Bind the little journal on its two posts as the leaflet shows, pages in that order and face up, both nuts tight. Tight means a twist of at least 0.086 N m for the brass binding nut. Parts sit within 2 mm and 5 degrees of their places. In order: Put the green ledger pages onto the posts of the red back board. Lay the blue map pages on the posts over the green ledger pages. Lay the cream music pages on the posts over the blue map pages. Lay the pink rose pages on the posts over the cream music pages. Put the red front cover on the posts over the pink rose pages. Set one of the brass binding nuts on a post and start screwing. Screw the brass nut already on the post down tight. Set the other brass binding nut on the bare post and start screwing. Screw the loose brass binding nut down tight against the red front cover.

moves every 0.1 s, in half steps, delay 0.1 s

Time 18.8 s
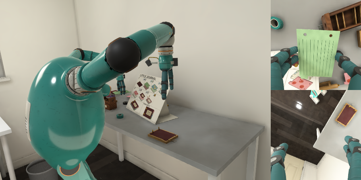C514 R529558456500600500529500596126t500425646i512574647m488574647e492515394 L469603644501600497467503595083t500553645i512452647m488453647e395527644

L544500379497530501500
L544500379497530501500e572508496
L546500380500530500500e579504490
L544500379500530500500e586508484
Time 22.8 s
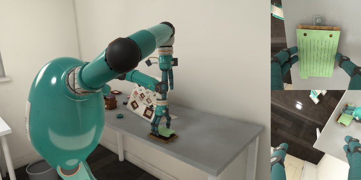C514 R529558456500600500529500596126t500425646i512574647m488574647e492515394 L531628516498600497574504567083t500553645i512452647m488453647e478554566

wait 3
L498502499
hold
L500504500
L502506501
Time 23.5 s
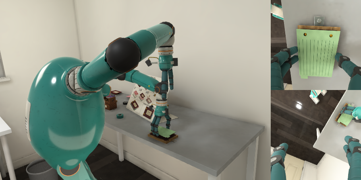C514 R529558456500600500529500596126t500425646i512574647m488574647e492515394 L530629516498600497574504567083t500553645i512452647m488453647e478554567

L500506500
L500506500
L500506500
L500506500
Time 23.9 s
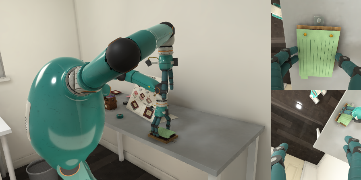C514 R529558456500600500529500596126t500425646i512574647m488574647e492515394 L531630516498600497574504567083t500553645i512452647m488453647e478555566

L500504500
hold
L500502500
hold
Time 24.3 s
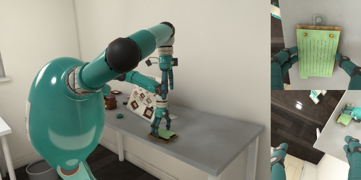C514 R529558456500600500529500596126t500425646i512574647m488574647e492515394 L531631516498600497574504567083t500553645i512452647m488453647e478555566

hold
Li500502500m500502500
Lt500499500i500501500m500501500
Lt500501500i500499500m500499500
Lt500502500i500498500m500498500
Lt500504500i500496500m500496500
Lt500505500i500495500m500495500
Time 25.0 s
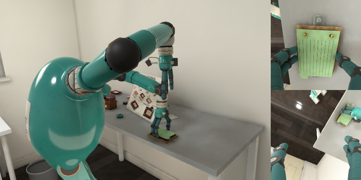C514 R529558456500600500529500596126t500425646i512574647m488574647e492515394 L531631516498600497574504567085t500554645i512451647m488452647e478555566

Lt500506500i500493500m500492500
Lt500503500i500494500m500494500
Lt500501500
Lt500499500
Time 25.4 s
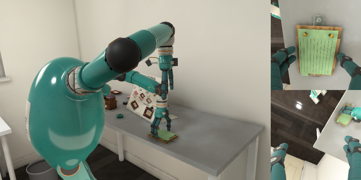C514 R529558456500600500529500596126t500425646i512574647m488574647e492515394 L531631516498600497574504567098t500559645i512445647m488444647e478555566

hold
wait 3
L500496500
L500484500
L500468500
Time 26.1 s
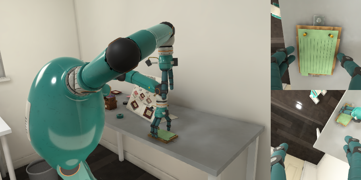C514 R529558456500600500529500596126t500425646i512574647m488574647e492515394 L531630516498600497574504567098t500558645i512443647m488443647e478555566

L494448508
L483436523
L463448553
L440468583499500502500
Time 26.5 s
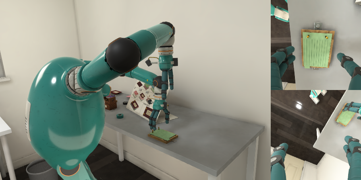C514 R529558456500600500529500596126t500425646i512574647m488574647e491515394 L528619519498600497574503567098t500558645i512443647m488443647e478549572

L426484600
L421490607
L422492605
L422490603
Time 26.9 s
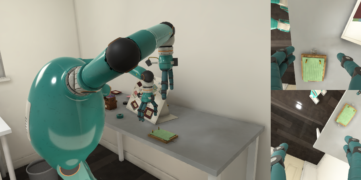C514 R529558456500600500529500596126t500425646i512574647m488574647e491515394 L512615541498600497574503567098t500558645i512443647m488443647e471543598

L422486605
L421486607e417474596
L422486603
L422486603
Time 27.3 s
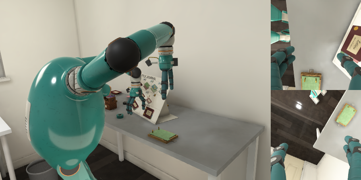C514 R529558456500600500529500596126t500425646i512574647m488574647e491515394 L496612563498600497574503567098t500558645i512443647m488443647e455539621

L422486605
L422486605
L422486605
L422484603e373468539
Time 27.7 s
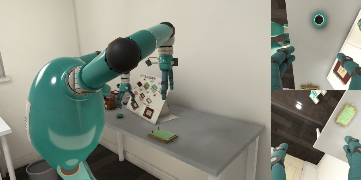C514 R529558456500600500529500596126t500425646i512574647m488574647e491515394 L478609586498600497574503567098t500558645i512443647m488443647e431534637

L423484601e372466525
L424484604e371470514
L422486603e377470501
L424484604
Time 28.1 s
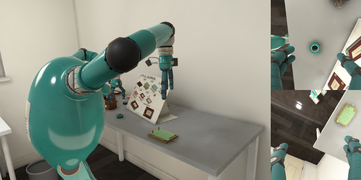C514 R529558456500600500529500596126t500425646i512574647m488574647e491515394 L462605609498600497574503567098t500558645i512443647m488443647e403528644

L424486604
L422486603499500502500
L422484603
L424484604
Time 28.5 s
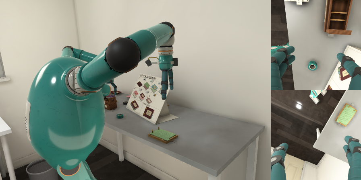C514 R529558456500600500529500596126t500425646i512574647m488574647e491515394 L445602631498600497574504567098t500558645i512443647m488443647e378522640

L423484606
L422486603
L421494600
L418504599
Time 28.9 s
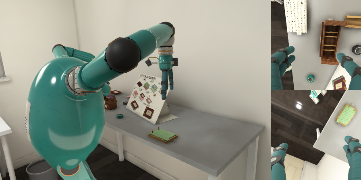C514 R529558456500600500529500596126t500425646i512574647m488574647e491515394 L428599654498600497574504567098t500558645i512443647m488443647e363517633

L414520593
L413536586e485504493
L408546581
L411548580
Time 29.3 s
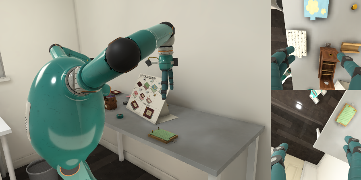C514 R529558456500600500529500596126t500425646i512574647m488574647e491515394 L409604673498600497574504567098t500558645i512443647m488443647e359516630

L409550579
L416548574
L427546564
L443540549
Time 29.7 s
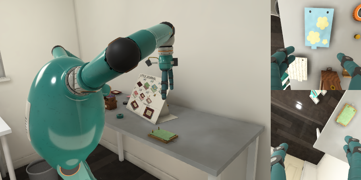C514 R529558456500600500529500596126t500425646i512574647m488574647e491515394 L390615690498600497574504567098t500558645i512443647m488443647e362519633

L461532533
L475524522
L488514512
hold
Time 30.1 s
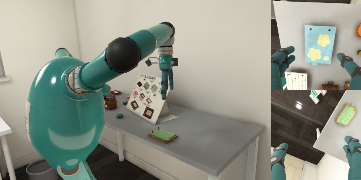C514 R529558456500600500529500596126t500425646i512574647m488574647e491515394 L382621697498600497574504567098t500558645i512443647m488443647e367524637

hold
hold
L499510502
L499522506
L500530509
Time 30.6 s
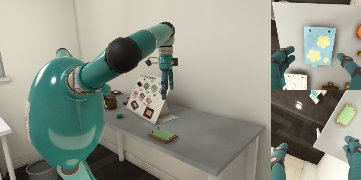C514 R529558456500600500529500596126t500425646i512574647m488574647e491515394 L382622697498600498574503567098t500558645i512443647m488443647e368525637

L500532509
L500532504
L499526502
L500518500
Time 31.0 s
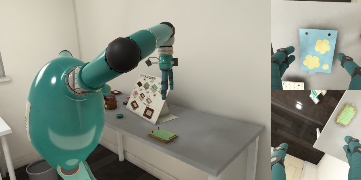C514 R529558456500600500529500596126t500425646i512574647m488574647e492515394 L382629699498600497574504567098t500558645i512443647m488443647e371529640

L500512500
L500508500
hold
hold
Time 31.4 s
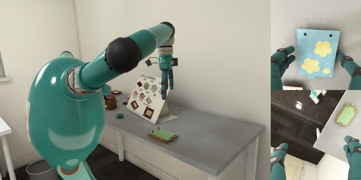C514 R529558456500600500529500596126t500425646i512574647m488574647e491515394 L382632699498600497574504567098t500558645i512443647m488443647e373531641

hold
Lt500491500i500508500m500508500
Lt500487500i500512500m500512500
Li500512500m500512500
Lt500496500i500505500m500505500
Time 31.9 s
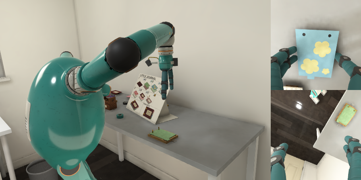C514 R529558456500600500529500596126t500425646i512574647m488574647e491515394 L382632699497600497574504567083t500550645i512450647m488451647e373531641

Lt500503500i500501500m500501500
Lt500502500
Lt500497500i500503500m500503500
Lt500495500i500505500m500505500
Lt500496500
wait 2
L500486500
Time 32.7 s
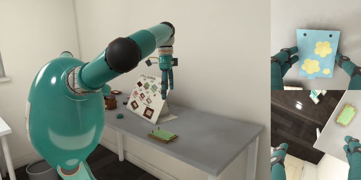C514 R529558456500600500529500596126t500425646i512574647m488574647e492515394 L382632699498600497574504567083t500552645i512452647m488452647e373531641

L501468498
L504446495
L512428488
L531422466
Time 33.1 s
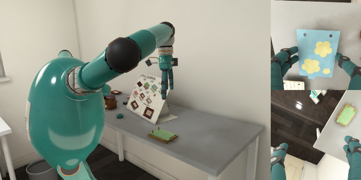C514 R529558456500600500529500596126t500425646i512574647m488574647e492515394 L383626699498600498574503567083t500552645i512452647m488453647e370527639

L552424443
L568434423
L574446415e459480468
L578452410
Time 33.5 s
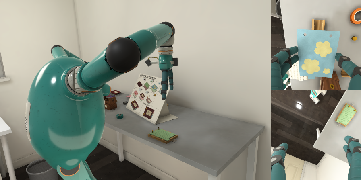C514 R529558456500600500529500596126t500425646i512574647m488574647e492515394 L393610687497600498574503567083t500552645i512452647m488453647e360517631

L580454411
L579460408
L581470405
L581486403
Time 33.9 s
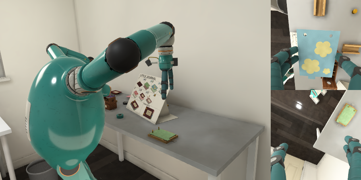C514 R529558456500600500529500596126t500425646i512574647m488574647e492515394 L410600668497600498574503567083t500552645i512452647m488453647e355515627

L583500404
L581512403
L582516401500498500500
L579516404
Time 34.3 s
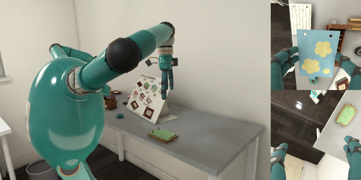C514 R529558456500600500529500596126t500425646i512574647m488574647e492515394 L427599646497600498574504567083t500552645i512452647m488453647e361516631

L580516400
L581514403498500499500e587524535
L581514403
L581514405
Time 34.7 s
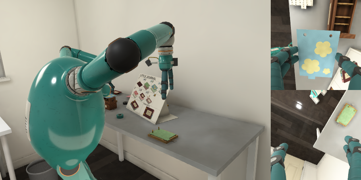C514 R529558456500600500529500596126t500425646i512574647m488574647e492515394 L445602625497600498574504568083t500552645i512452647m488453647e377522640

L580518402
L580516400
L581514403e633528492
L581516403e634524480
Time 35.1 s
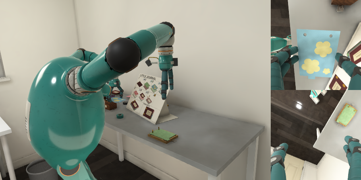C514 R529558456500600500529500596126t500425646i512574647m488574647e492515394 L462606604497600498574504567083t500552645i512452647m488453647e403529644

L581516403e629524467
L580516402
L579514404
L580516402
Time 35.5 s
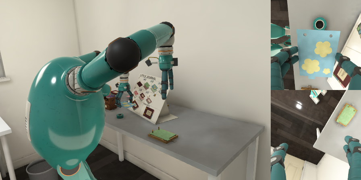C514 R529558456500600500529500596126t500425646i512574647m488574647e491515394 L480609583496600498574504568083t500552645i512452647m488453647e432534637

L581514403501500498500
L581514399
L579514400e588514413
L578510401
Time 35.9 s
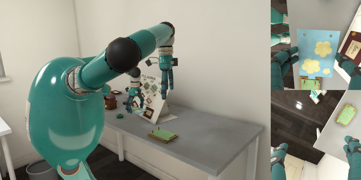C514 R529558456500600500529500596126t500425646i512574647m488574647e492515394 L498612561496600498573504568083t500552645i512452647m488453647e456540621

L578510401
L578508401499500497500
L576510401
L576514401
